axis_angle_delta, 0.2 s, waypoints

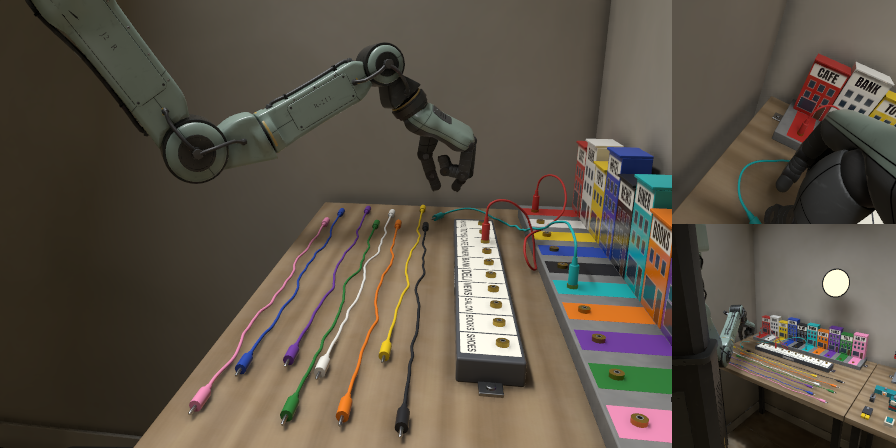R 748 -107 75, 16 21 -96, 79 -61 -1, 7, tips 19 38 148, 21 76 150, 8 52 89, -13 48 79. Base. Camera 12 -1022 330, 46 84 -28, 88 -48 -1

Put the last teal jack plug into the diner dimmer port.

position: -0.2 0.7 -1.5; rotation: -0.01 0.00 -1.00 21.7; gripper: 0.8; thumb: 0.0 -0.1 0.0; index: 0.0 0.1 0.0; middle: 0.0 0.0 0.0; ring: 0.0 0.0 0.0
base: 0.0 0.0 -0.1
